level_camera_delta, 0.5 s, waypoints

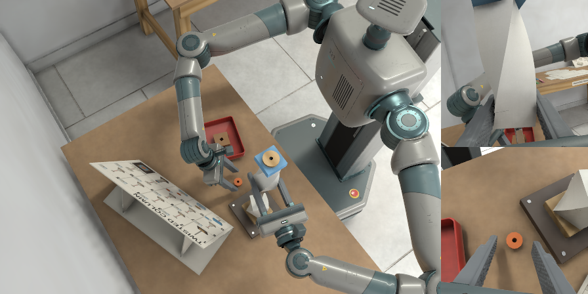R 45 1332 498, 48 88 -3, -6 0 -100, 58. L 114 1065 415, -33 -1 94, 94 0 33, 56. Base. Camera 1369, 0 91 42, 100 0 0

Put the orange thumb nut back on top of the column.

R510516500501500501494 L500536500500500500494 B500500500
